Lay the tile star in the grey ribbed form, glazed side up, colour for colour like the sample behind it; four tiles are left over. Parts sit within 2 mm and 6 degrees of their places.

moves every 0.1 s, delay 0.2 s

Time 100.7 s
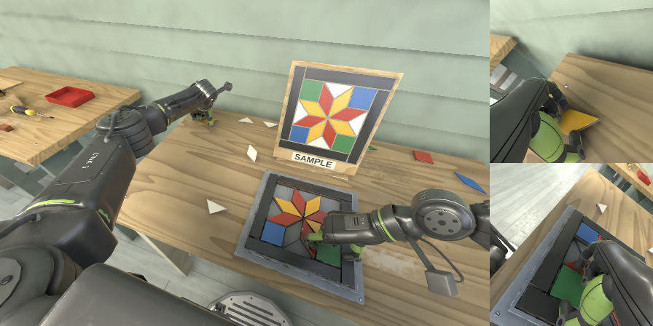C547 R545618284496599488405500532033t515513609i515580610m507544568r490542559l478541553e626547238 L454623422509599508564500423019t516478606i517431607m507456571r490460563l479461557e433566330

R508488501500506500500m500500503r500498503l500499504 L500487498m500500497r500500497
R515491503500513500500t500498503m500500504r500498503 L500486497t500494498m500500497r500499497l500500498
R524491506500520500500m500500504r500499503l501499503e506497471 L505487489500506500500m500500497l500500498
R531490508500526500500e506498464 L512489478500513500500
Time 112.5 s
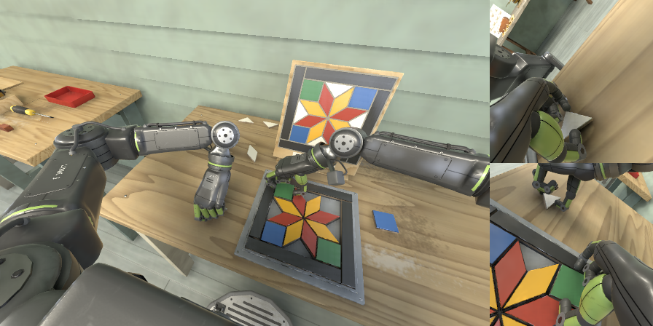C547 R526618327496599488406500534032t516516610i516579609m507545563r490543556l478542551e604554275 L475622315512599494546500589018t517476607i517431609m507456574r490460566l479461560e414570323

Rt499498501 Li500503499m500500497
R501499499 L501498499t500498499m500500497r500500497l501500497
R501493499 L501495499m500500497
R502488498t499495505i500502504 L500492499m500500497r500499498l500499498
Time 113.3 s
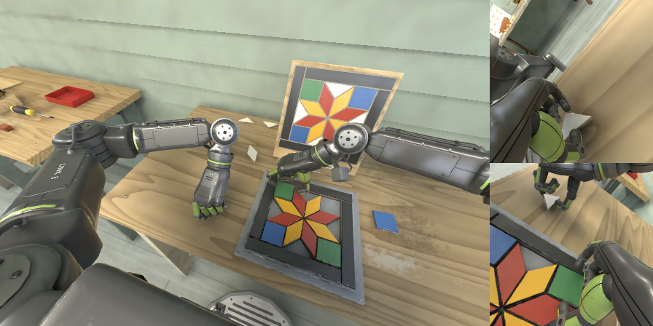C547 R528614327496599488406500534037t515511614i515582612m507545563r490543556l478541551e605553273 L475619315512599494546500589018t518477607i517431608m507456568r490459561l479460555e413569323

R549493482m499500506e526501467 L535491503500498500500e532495513
R553497481500498500500r500500504l500500503e525503464 L544489505500497500500
R555499480500498500500e522504464 L551491506500497500500
R554500480500498500500m500500501r500500502l500500502e519506465 L555496507501497500500
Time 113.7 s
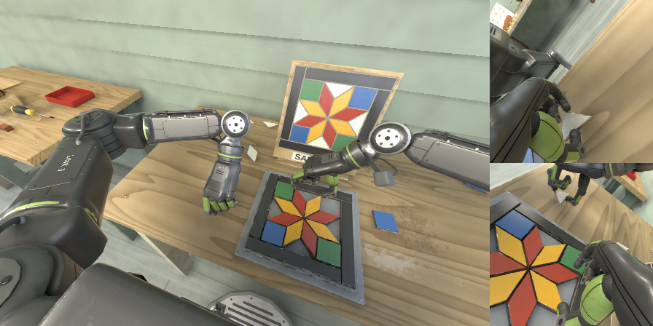C547 R545611321496599488405500532037t516511613i515583614m507544571r490541563l479539557e615552262 L484615316513599494545500590018t518477607i517431608m507456568r490459561l479460555e422565327

R554502480500498499500e515506468 L556499507501497500500
R552504481499498499500r500500501e512505470 L556500507501497499500
R545508483499498500500e508505477 L556501507500497499500t499498499i501505499m500500499r500500499l500499499
R537510486500498500500e506505483 L555501507500496499500t499497499r500499498
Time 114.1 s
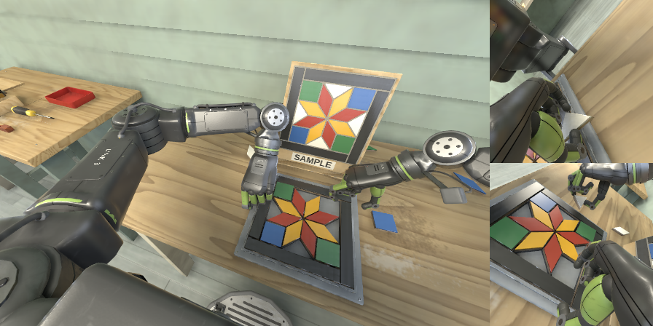C547 R569612313496599489404500529037t516511613i515583614m506544574r490541565l478539559e624554245 L507613320512599494540501591018t518477607i517431608m507456568r490459561l479460555e444564332

R527509490 L548504506501497499500i501506498m500499498l500499498
R519505493 L539507505501498499500t500496498m500500497r500499498
R511502495499499499500 L529506504501498499500m500500497r500499498l500499498
R505500497 L520503503m500500497r500499498
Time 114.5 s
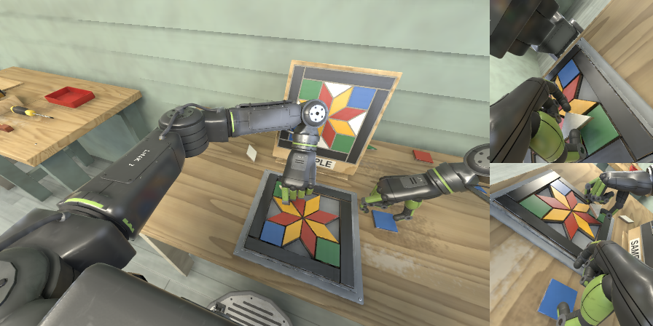C547 R586615307496599489404499527037t516511613i515583614m506543574r490540566l478539559e626556236 L531614323513599494536501593017t517476607i517431609m507456567r490458559l478459554e467564329

R501499498 L512501502t500497499i501505498
L506500501t499499499i500504499m500500501e510495496
L502499500m500500503r500501501l501501501e504494498
R499499500 Lr500501502l501501502
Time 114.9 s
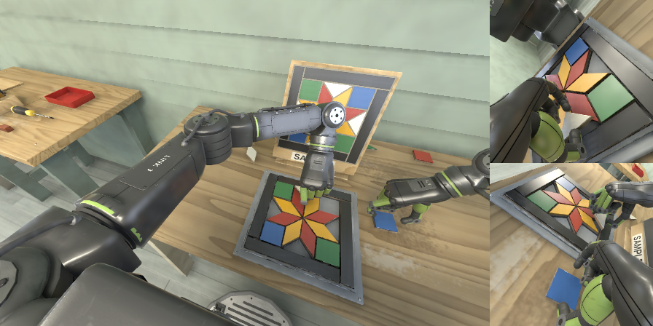C547 R589616305497599488403500526037t516511613i515583614m506543574r490540566l478539559e627556235 L541616324513599495534500594018t518476607i517431609m507456563r490457557l478458552e478565325

Lm500500503r500501503
hold
L499499499500499500500
hold
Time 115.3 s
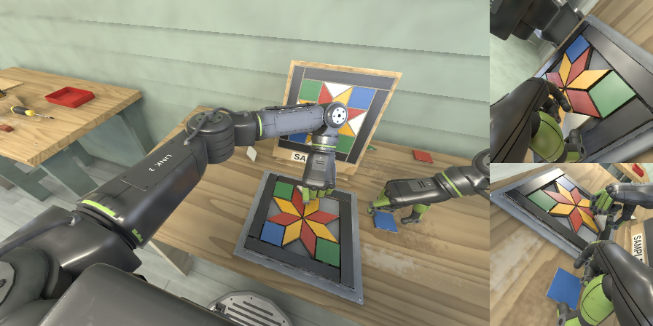C547 R589616305497599488403500526037t516511613i515583614m506543574r490540566l478540559e627556235 L542616325513599495534500594018t517476606i517431609m507456566r490458559l479459553e479563324

R499500499 L498499500500501500500
R499504499501499500500 L498501500500503500500
R499509499 L498502500500505500500t500499499m500500501l500501501
R499510499 L498502500500505500500
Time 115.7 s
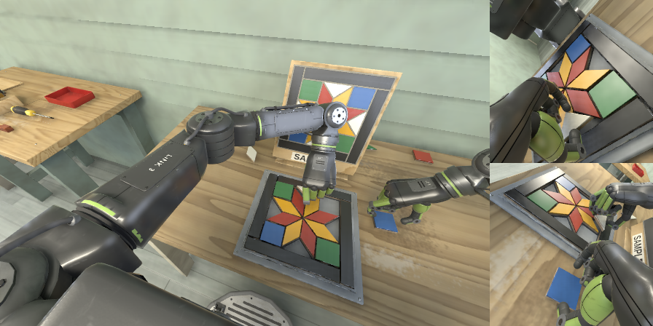C547 R589616305497599488403500526037t516511613i515583614m506543574r490540566l478539559e627557235 L542616325513599495534500594018t517476606i517431609m507456567r490458560l479459554e479563324

R499509499 L498502500500504500500
R499507500 L498503499
R498504500 L498503499
Rt499500500 L499503500
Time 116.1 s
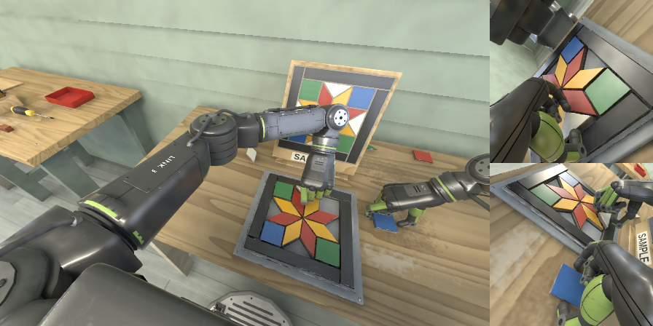C547 R589621305497599488403500525037t516511613i515583614m506543574r490540566l478539559e626558236 L542618325513599494540500591018t517476606i517431609m507456568r490458560l479460555e481564324

L499502500
Rt498500500
Rt498500501 Lt500498499i501504499m500500499
Lt500497499r499500499l500499499
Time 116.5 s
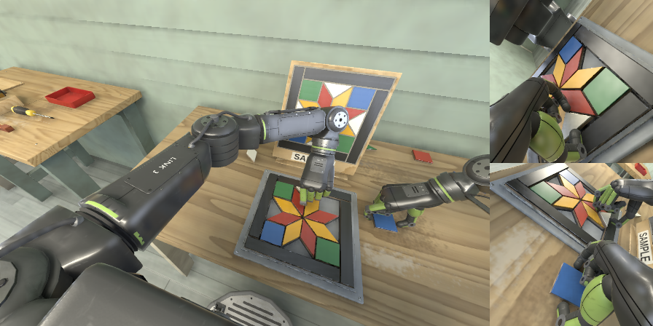C547 R590621306497599489403500525037t516511613i515583614m506543574r490540566l478540559e627559236 L542619325512599494541500591018t518477606i517432609m507456568r490458560l479460555e482565324

Li501505498m500500498r499500498
R499501499t500505495i501495494 L499501500t499498499i500503499m500500499r500500499
R498499499t500505494 L499499500t500500499i499500500m500500501r501500501l500501501
Rt500505495i500495495 Lt500503500i500498501l500501501
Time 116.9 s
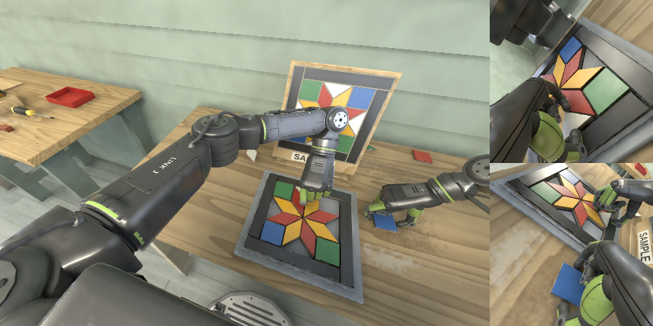C547 R590621306497599489403500525038t516511613i515583614m506543574r490540566l478540559e627559236 L542619325512599494541500591018t518477607i517432608m507456567r490458559l478459554e482565324

R498499499t500499500i500499499 Lt500505501i500496500
R499500499t499503501i500496499m500500499r500500499l501500499 Lt500503500
Rm500500498r500500498l501500498
Rt500504500m500500497r500500497 Li499499500
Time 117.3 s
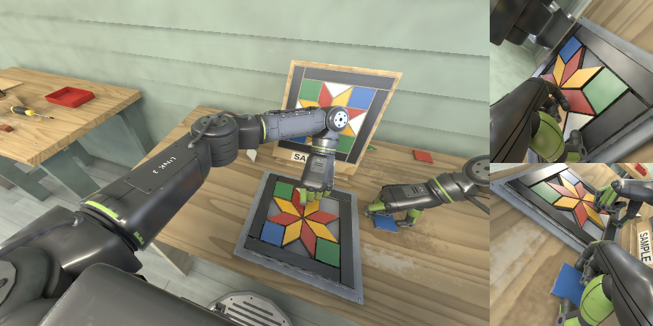C547 R589622305497599488403500525030t516516607i516578608m506543574r490540566l478540559e626559236 L542619325512599494541500591021t518479607i517430608m507456568r491458560l478460555e481564323

Rt501504499i501496499l500500498
hold
hold
R499498499m500500499r500501499 L499495499
R499494499 L499489499
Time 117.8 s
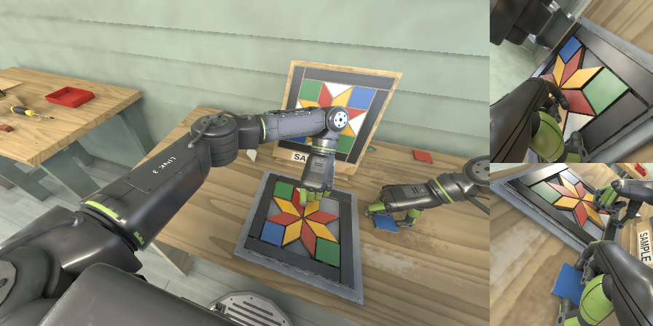C547 R589622305497599489403500525029t516516608i516578608m506544571r490540563l479540557e627559236 L542619325513599494541500591023t518480606i516428608m507456568r491458560l478460555e481564323

R499490499 L494486500501496500500t498503500i499495500m500500503r499500502l501500502
R498486499 L486488501501490501500m500501504
R492485502t500504499i500495499l500500499 L477490502501482501500m500501505r499500503e465496515
R481488506500501500500t500505499m500500499r500500499e498493509 L469490502500475502500l500500502e450496516
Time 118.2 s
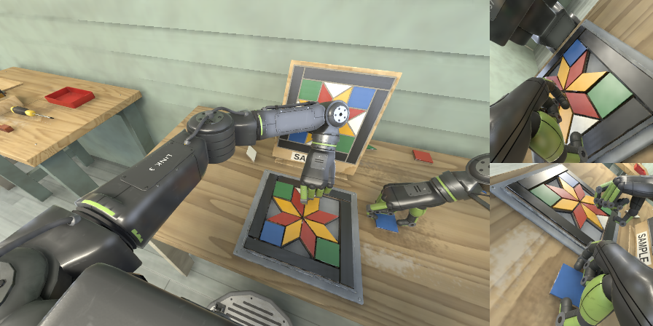C547 R589619305497599488403500525029t516517608i516577608m506544570r490541562l479540557e626558235 L540615325512599495537500593026t517481606i516425608m507456570r490459561l478460555e479563324

R467491510499502500500t500506498i501494498e496493515 L462491503500470503500i500500499r500500502e441498514
R455489514500504500500t500507498i501493498m500500498r500500498l500501499e495494521 L459495504500467503500r500500502l500500502e438500510
R450493516500504500500 L458497504499466503500e436499504
R452501515500504500500t500508498i501492498l500501499 L458495504499465503500r500501501
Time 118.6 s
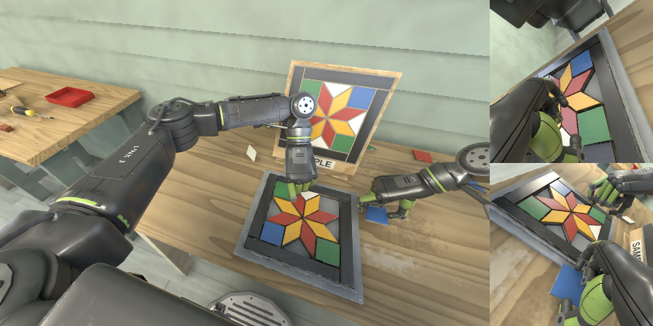C547 R579615308496599488404500527029t516516608i516577608m506544569r490541561l478540556e626555238 L527611327509600501498499600028t516483606i516423608m507457574r490459564l478460558e459561331

R460506512500503500500 L458493504499465503500m500500501r500501501l501500501
R470505509501502500500t500510497i501491497m500501498r500501499l501500499 L458492504498465503500
R479503506501502500500 L458492504497465503500
R487500503t501512496i502488496r499501498l500500498 L458491504497465503500e444493477
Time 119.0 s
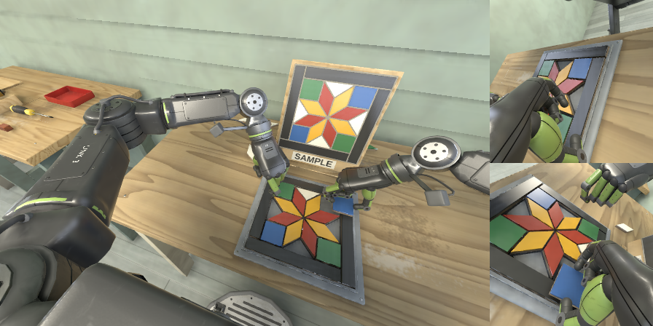C547 R561615315496599488405501532029t516516608i516577608m506544568r490541560l478541555e622555249 L509609329504600503448500585028t516483606i516423607m507457574r490459565l479460559e430560330

R494499501t500513496i502487496m500500499 L458491504497465502500e445490472
Ri502486496m500500498r500501498l500501498 L459492505497465502500
Rt499512496i502487496r500501498 L458492505496465502500
Rt499511496m500500498 L458491505496465501500
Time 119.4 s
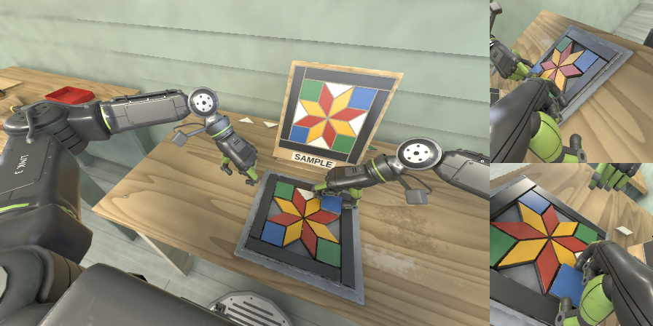C547 R556616316496599488406500534029t517517608i516577608m506544566r490542558l478541553e621555253 L490605331500600499412500547028t516483606i516423607m507457574r490459566l479460559e405557320

Rt500514496i503484495l500500499 L458492505497465501500
Rr500500499 L458491504497466500500
Rm500501499 L461492504497468500500
Rt500514495 L466493503497472500500
